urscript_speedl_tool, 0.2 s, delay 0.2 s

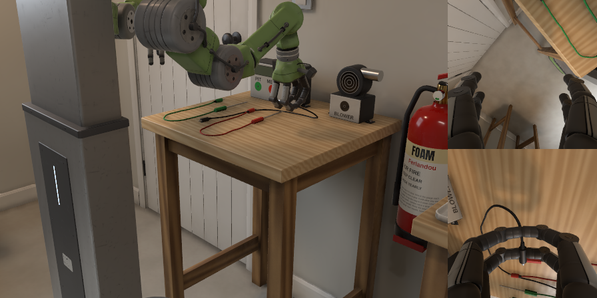R 186 388 1342, 12 98 17, -72 20 -67, 0, tips 18 -6 129, 18 5 129, -18 11 128, -18 -11 128. L -219 300 1678, 4 100 3, -5 4 -100, 126, tips 18 74 147, 18 -74 147, -18 -74 147, -18 74 147. Base. Camera 454, 0 36 93, 100 1 0

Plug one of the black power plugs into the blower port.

speedl(in_tool([0.027, -0.095, 0.035, -0.10, 0.11, 1.47]), a=5) # right
rq_move(255) # right
set_thumb([0.000, 0.000, 0.000]) # right
set_index([0.000, 0.000, 0.000]) # right
set_middle([0.000, 0.000, 0.000]) # right
set_ring([0.000, 0.000, 0.000]) # right
speedl(in_tool([0.000, 0.000, 0.000, 0.00, 0.00, 0.00]), a=5) # left
rq_move(0) # left
set_thumb([0.000, 0.000, 0.000]) # left
set_index([0.000, 0.000, 0.000]) # left
set_middle([0.000, 0.000, 0.000]) # left
set_ring([0.000, 0.000, 0.000]) # left
set_base([0.000, 0.000, 0.00])
